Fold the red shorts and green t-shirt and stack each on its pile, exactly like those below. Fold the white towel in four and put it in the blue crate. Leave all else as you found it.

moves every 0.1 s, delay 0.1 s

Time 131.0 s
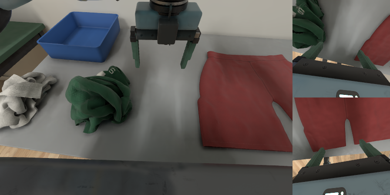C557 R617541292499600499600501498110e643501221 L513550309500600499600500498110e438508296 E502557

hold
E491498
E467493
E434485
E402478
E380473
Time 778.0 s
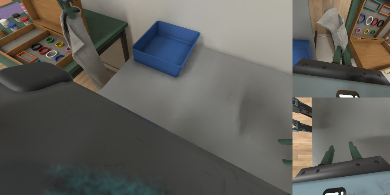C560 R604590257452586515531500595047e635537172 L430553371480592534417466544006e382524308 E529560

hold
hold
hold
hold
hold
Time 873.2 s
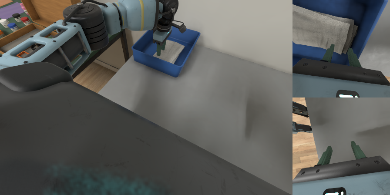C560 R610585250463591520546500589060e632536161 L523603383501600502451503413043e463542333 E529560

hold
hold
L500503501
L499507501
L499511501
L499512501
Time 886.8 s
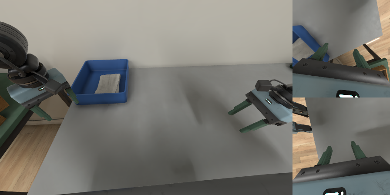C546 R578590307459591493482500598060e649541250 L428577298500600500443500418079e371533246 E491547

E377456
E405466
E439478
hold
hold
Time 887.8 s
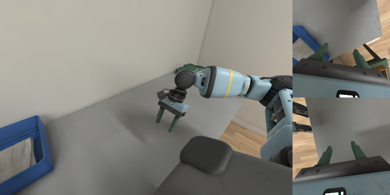C534 R522595332470591471430500572060e613545324 L402582240500600500498500400079e384537166 E457534

hold
hold
hold
hold
hold
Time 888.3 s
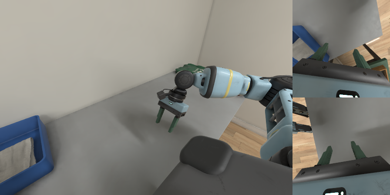C534 R522595332470591471430500572060e613545324 L402582240500600500498500400079e384537166 E457534

done
